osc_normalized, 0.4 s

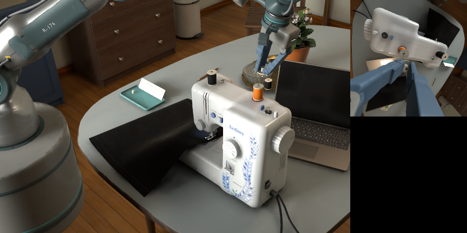R 567 -430 1126, 3 26 -96, 10 96 26, 12. Base. Camera -312 -979 1683, 58 59 -57, 68 -73 -7

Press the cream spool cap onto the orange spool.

[0.001, 0.013, 0.003, 0.000, 0.000, 0.000, 0.81, 0.000, 0.000, 0.000]
